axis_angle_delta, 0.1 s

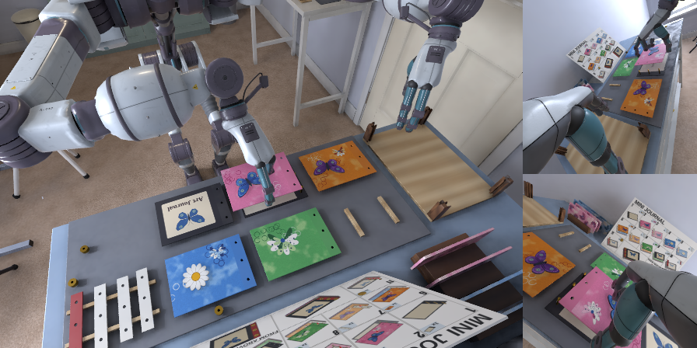R 720 61 867, 1 0 -100, 100 4 1, 80, tips 25 -5 152, 30 52 80, 6 139 154. L 732 489 942, 0 0 -100, -72 69 0, 119, tips 22 14 152, 30 -130 154, 6 -130 154. Base. Camera 1129 -100 1449, -56 23 -80, 41 91 -3

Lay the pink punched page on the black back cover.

right position: -0.2 -0.1 -0.8; rotation: -0.53 0.85 0.02 0.7; gripper: 6.5; thumb: -0.2 0.7 0.0; index: 0.0 0.0 0.0; middle: 0.1 -1.6 0.3
left position: 0.0 0.1 -0.1; rotation: 0.31 0.95 0.06 0.1
base: 0.0 0.0 0.0
